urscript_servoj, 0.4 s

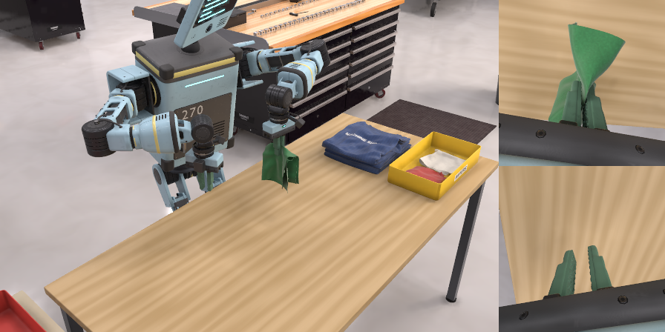R joints 102 47 -88 108 -88 93 -59, 437 -223 241, -1 0 -100, 86 51 -1, 18. L joints 119 24 -106 100 -75 80 75, 441 82 263, 1 0 -100, 5 -100 0, 5. Torso joints 504. Base. Camera 1641 -949 1138, -69 52 -51, 61 79 -2
servoj([1.7780, 0.8282, -1.5281, 1.8900, -1.5338, 1.6253, -1.0378]) # right
rq_move(213) # right
servoj([2.0796, 0.4183, -1.8452, 1.7392, -1.3089, 1.3879, 1.3022]) # left
rq_move(244) # left
set_torso([0.504])
set_base([0.000, 0.000, 0.0000])

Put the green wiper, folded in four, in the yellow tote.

servoj([1.7779, 0.8278, -1.5282, 1.8890, -1.5338, 1.6255, -1.0384]) # right
servoj([2.0792, 0.4182, -1.8451, 1.7384, -1.3088, 1.3878, 1.3012]) # left
rq_move(242) # left
set_base([-0.015, 0.072, -0.0361])
